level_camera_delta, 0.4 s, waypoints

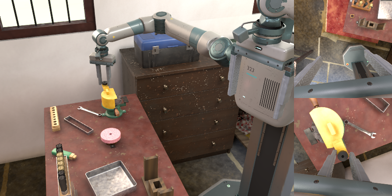R -240 821 1497, 0 100 0, -97 0 26, 39. L 269 426 672, 0 100 0, -61 0 79, 128. Base. Camera 972, -1 52 85, 100 1 0

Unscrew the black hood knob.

R500499500500565500461 L500500500500500500500 B500500500
